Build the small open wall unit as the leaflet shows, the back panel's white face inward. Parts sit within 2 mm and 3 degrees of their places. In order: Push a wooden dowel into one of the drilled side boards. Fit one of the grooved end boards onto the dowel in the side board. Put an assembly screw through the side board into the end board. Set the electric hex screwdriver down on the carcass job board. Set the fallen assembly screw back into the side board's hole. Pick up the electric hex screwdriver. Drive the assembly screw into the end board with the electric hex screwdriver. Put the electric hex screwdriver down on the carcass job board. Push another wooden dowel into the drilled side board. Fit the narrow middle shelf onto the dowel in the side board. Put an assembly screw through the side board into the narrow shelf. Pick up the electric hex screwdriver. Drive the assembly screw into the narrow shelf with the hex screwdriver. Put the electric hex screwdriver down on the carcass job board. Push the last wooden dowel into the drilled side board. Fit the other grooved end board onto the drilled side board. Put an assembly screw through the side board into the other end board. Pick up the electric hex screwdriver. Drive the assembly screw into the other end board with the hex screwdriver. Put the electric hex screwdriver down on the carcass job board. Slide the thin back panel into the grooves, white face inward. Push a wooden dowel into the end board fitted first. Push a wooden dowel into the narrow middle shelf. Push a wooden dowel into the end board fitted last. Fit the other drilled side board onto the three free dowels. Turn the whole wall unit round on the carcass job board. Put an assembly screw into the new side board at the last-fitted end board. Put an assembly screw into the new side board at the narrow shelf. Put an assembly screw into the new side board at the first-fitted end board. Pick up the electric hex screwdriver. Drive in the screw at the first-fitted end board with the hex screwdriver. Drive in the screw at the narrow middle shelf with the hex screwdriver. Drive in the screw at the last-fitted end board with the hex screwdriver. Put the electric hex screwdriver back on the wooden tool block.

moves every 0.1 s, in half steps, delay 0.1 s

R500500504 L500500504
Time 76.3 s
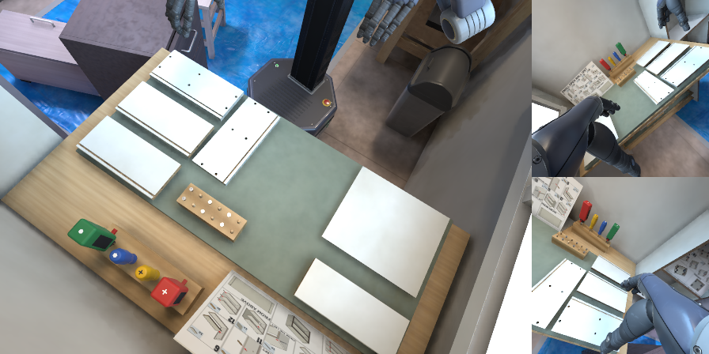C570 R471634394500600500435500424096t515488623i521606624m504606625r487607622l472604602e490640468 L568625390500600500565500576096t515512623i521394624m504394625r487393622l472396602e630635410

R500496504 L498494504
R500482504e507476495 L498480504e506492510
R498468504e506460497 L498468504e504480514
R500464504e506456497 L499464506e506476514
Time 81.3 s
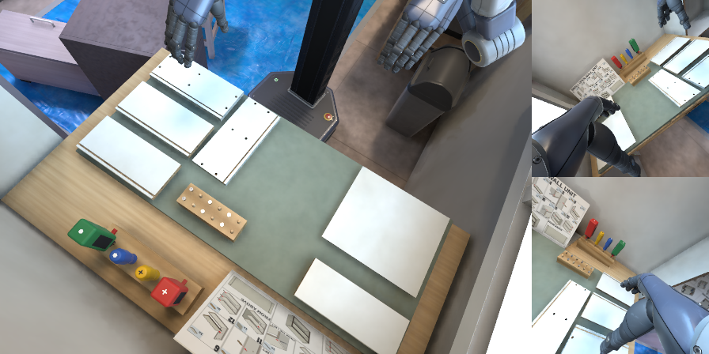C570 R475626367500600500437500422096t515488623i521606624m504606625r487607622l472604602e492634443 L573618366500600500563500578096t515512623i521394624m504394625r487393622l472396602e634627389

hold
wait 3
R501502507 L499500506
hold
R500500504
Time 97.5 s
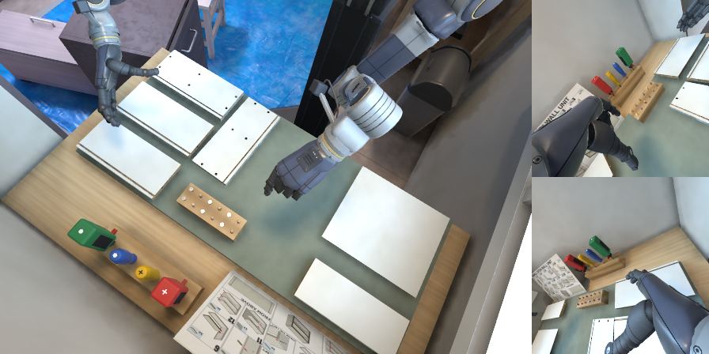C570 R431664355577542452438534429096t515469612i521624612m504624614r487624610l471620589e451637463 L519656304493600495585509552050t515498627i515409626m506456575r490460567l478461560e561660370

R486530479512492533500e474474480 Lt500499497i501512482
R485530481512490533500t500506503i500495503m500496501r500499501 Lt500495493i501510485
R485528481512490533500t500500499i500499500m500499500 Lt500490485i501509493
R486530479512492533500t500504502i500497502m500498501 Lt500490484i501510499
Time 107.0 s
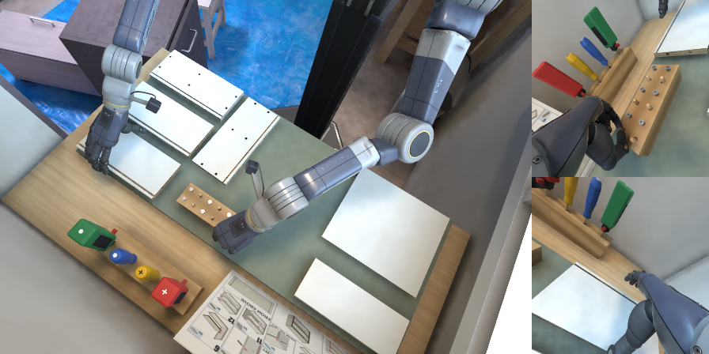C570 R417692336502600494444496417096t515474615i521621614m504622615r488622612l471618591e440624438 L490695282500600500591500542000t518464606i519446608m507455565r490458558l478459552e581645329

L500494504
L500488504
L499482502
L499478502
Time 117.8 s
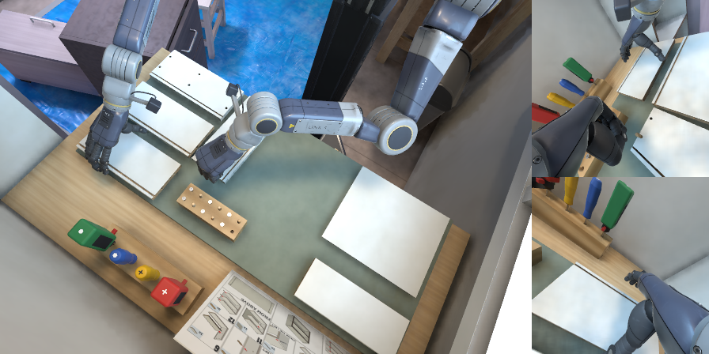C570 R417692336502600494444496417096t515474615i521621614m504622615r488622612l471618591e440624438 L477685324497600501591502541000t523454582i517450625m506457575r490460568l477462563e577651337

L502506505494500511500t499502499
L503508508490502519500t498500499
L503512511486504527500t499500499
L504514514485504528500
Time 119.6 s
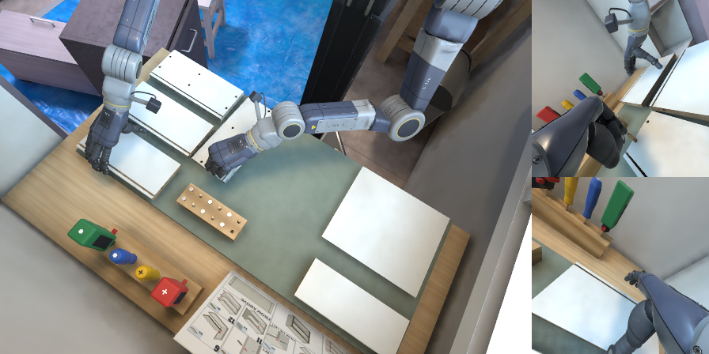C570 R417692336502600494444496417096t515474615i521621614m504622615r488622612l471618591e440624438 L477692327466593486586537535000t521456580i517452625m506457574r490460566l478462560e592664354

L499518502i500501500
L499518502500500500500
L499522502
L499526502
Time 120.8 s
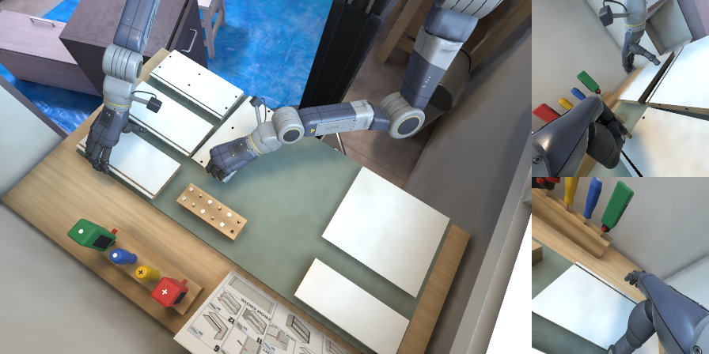C570 R417692336502600494444496417096t515474615i521621614m504622615r488622612l471618591e440624438 L477695327464592486586538534000t521456580i517453624m506457574r490460566l478462560e593665356

L498462504e509494487
L499452502i500499500e508492481
L498456504
L497476505i500499500
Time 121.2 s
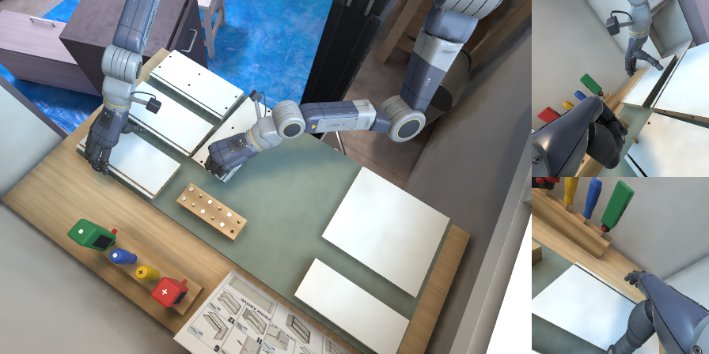C570 R417692336502600494444496417096t515474615i521621614m504622615r488622612l471618591e440624438 L477687327466593486586537535000t521456580i518455624m506457574r490460566l478462560e592663352

Li500499500
hold
Li499497501
R499504502
R498516504 Li500498501
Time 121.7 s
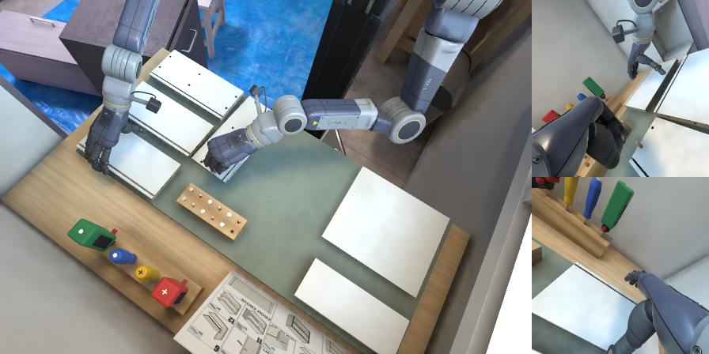C570 R417692336502600494444496417096t515474615i521621614m504622615r488622612l471618591e440624438 L477685327466593486586537535000t521456580i518455624m506457574r490460566l478462560e592663351

R498528504 Li500498501
R497538501
R497540501
R498532504
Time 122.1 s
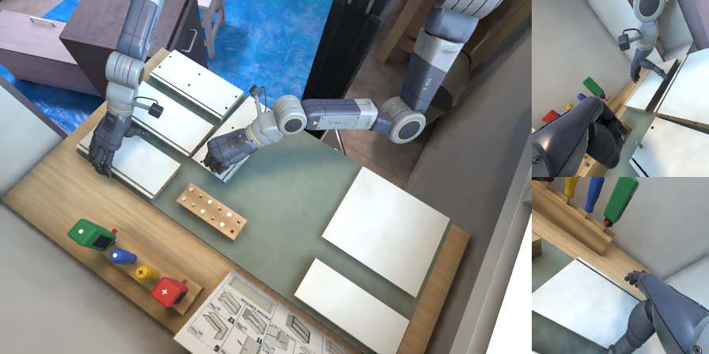C570 R417698336502600494444496417096t515474615i521621614m504622615r488622612l471618591e441626437 L477685327466593486586537535000t521456580i518453624m506457574r490460566l478462560e592663351

R498520504
R498510504 L498500504
hold
hold
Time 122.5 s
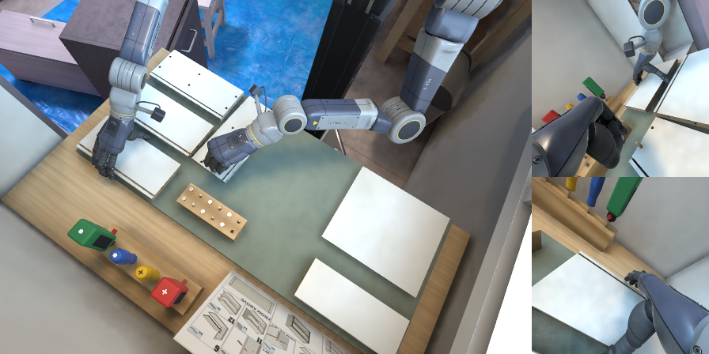C570 R417702336502600494444496417096t515474615i521621614m504622615r488622612l471618591e442629436 L477685327466593486586537535000t521456580i518453624m506457574r490460566l478462560e592663351

hold
Rt500503503i500495504m500495504r500495504l501498503
Rt500505504
Rt500505503i500494504m500495504r500495504l500496504
Ri500493504m500495503r500494504l500495505
Rt500497498i500498501m500494503r500494503l500495504
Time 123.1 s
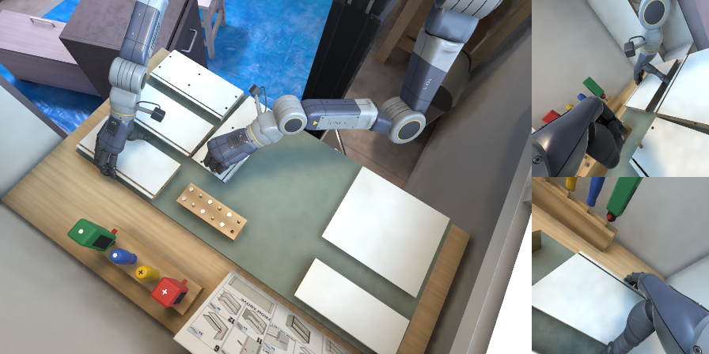C570 R417702336502600494444496417096t515477617i521616618m504617619r488617616l472615594e442629436 L477685327466593486586537535000t521456580i518453624m506457574r490460566l478462560e592663351

R497504501t500496497m500494503r500493503l500495504
R499504502m500495503r500499500l500496503
Rt500504502i500496502m500500499r500499500l500495503
Rt500512505i500492503m500498499r500499500
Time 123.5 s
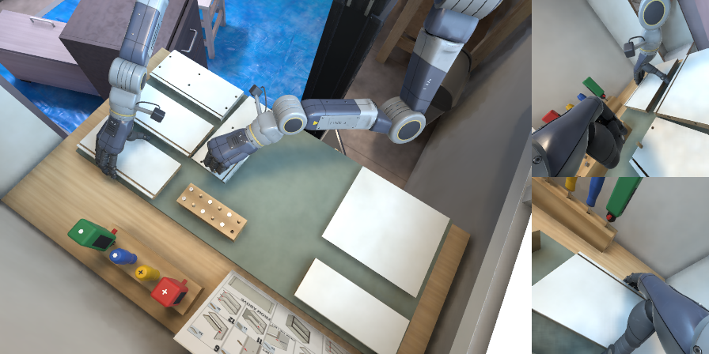C570 R417702336502600494444496417096t515474615i521614619m504611623r488612619l472608600e443629436 L477685327466593486586537535000t521456580i518453624m506457574r490460566l478462560e592663351

Rt501519507i500488504m500496500
Rt501516505i500488504m500493501r500497501
Rt500515504i500487504m500492502l500500501
Rt499514504i499486505m500491502r500496501
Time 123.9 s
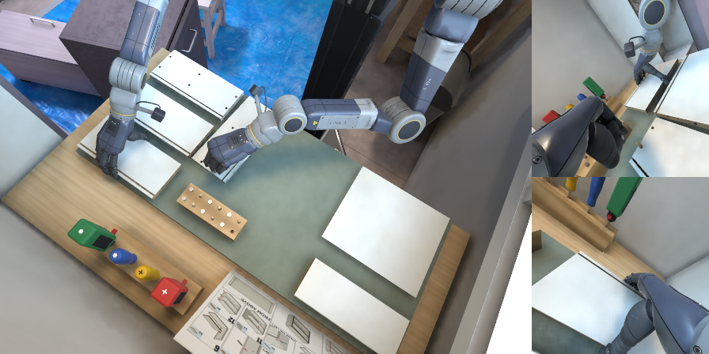C570 R417702336502600494445496417096t516481619i521613620m504612622r488612618l472605601e442629436 L477685327466593486586537535000t521456580i518453624m506457574r490460566l478462560e592663351

Rt499513504
hold
hold
L508488497
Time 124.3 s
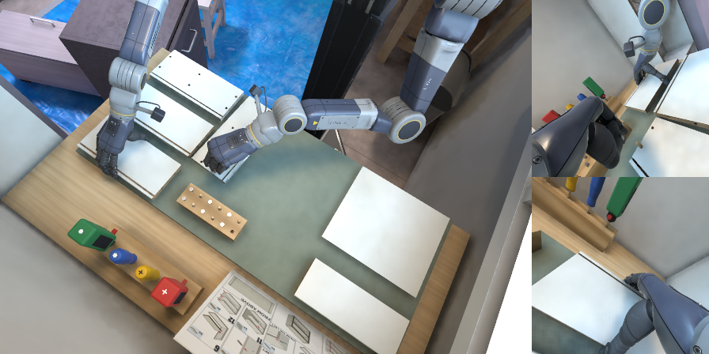C570 R417702336502600494445496417096t515481619i521613620m504611622r487612618l472605602e442629436 L477685327466593486586537535000t521456580i518453624m506457574r490460566l478462560e592663351

Rt498513503 L519472494
R498502504500500500500 L533452488
L548432482
R497496501 L557420478
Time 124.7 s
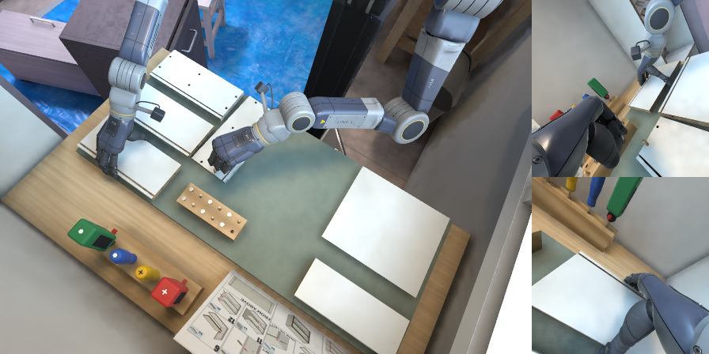C570 R417702336503600494445497417096t515481619i521613620m504612622r487612618l472605602e442628436 L483676324466593486586537535000t521456580i518453624m506457574r490460566l478462560e596663351

R499490502t498511503i500485505m501490502 L557416478e534490482
R503478504497496505500e493486505 L554414479e529482470
R509466509497492510500t497510502 L546412481e521476461
R519456515498488517500 L526406489e505466444
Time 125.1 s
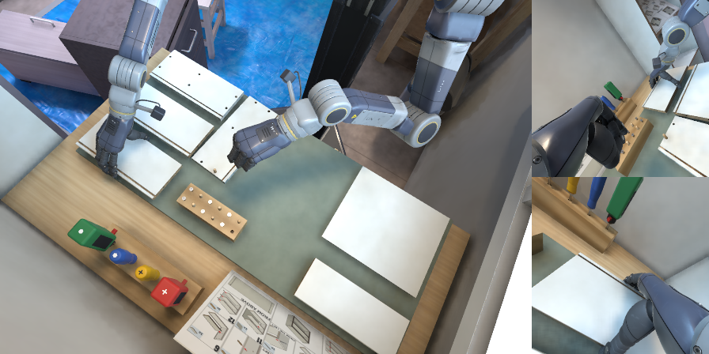C570 R418699337500600494447495416096t515481619i521613620m504611622r487612618l472605602e441626439 L496657319465593486586537535000t521456580i518453624m506457574r490460566l478462560e600659345

R528448519496484525500 L505400494e487452430
R533446524494480529500 L487398500e469440425
R533446524494480529500 L476396503e460432429
R534452520496480529500 L473400504e457430439
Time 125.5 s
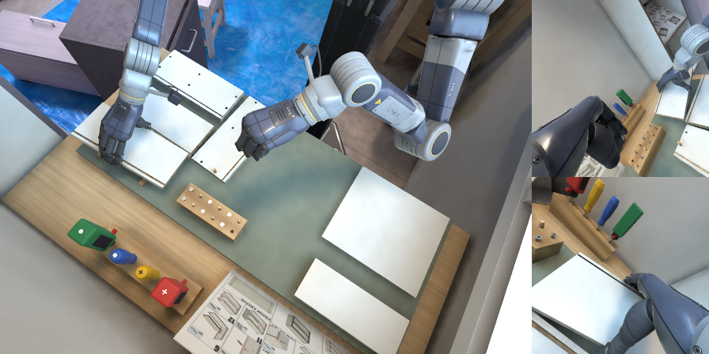C570 R424687340482598489460482410096t515481619i521613620m504611622r487612618l472605602e441625450 L496635317466593486586537535000t521456580i518453624m506457574r490460566l478462560e592645328

R537456515496478529500r501496502 L475408505e463434451
R539462512496478529500 L480432503
R540466510496480529500 L487456502
R539468507496480529500m500490502r500494502 L494478503
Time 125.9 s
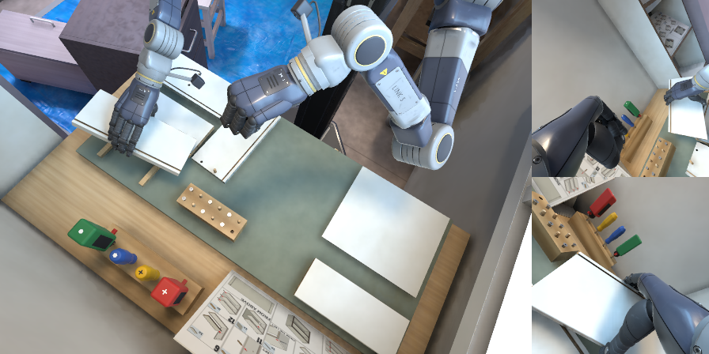C570 R430678343465592482478473406096t516481619i521613620m504611622r488612619l472605602e443627456 L492618317466593486586537535000t521456580i518453624m506457574r490460566l478462560e584634320

R538468504496478529500
R538470504496478529500
R540470505496480529500
R539472507494480529500
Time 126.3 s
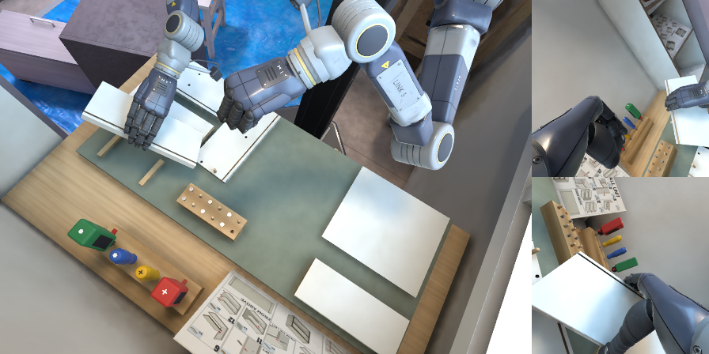C570 R440670343447579470503466406096t516481619i521613620m504611623r488611619l472605602e446630461 L491615317466593486586537535000t521456580i518453624m506457574r490460566l478462560e582632319

R537472506494478529500
R537470506496478529500
R537472506496480529500
R537472506494480529500
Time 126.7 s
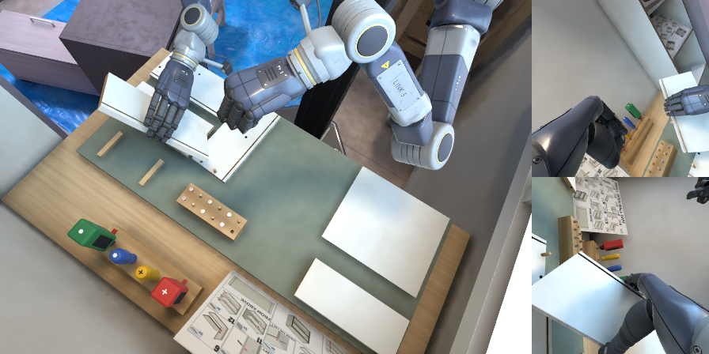C570 R448662343436564457526466410096t517481619i521613620m504611623r488611619l472605602e448631465 L491615317466593486586537535000t521456580i518453624m506457574r490460566l478462560e582632319

R535472507493480530500
R537472508495478531500t495510502m501490502r501494502
R536474505496478529500
R532480499496480529500
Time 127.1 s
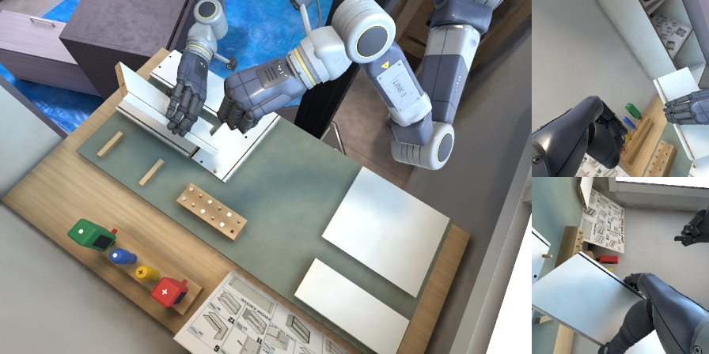C570 R455656344431548446545470416096t517481619i521613620m504611623r488611619l472605602e450632468 L491615317466593486586537535000t521456580i518453624m506457574r490460566l478462560e582632319

R530490491496480529500e495506479
R528500481494478529500e497514471
R526508476494478529500
R524514472494480529500
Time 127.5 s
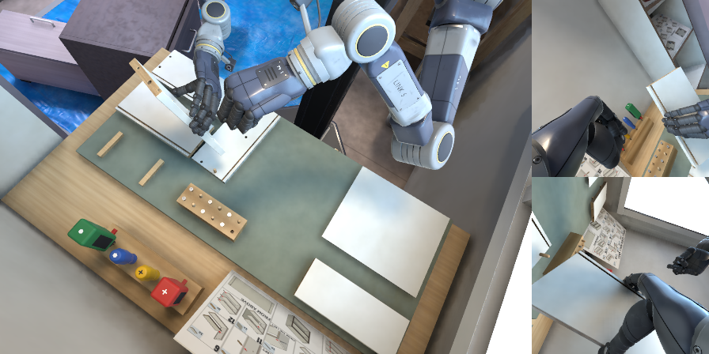C570 R463653340433528431566481427096t517481619i522612621m505611623r488611619l472605602e451635467 L491616317466593486586537535000t521456580i518453624m506457574r490460566l478462560e582632319

R523514469493480530500
R522516471494480529500
R519518476496482525500
R513524484497486519500
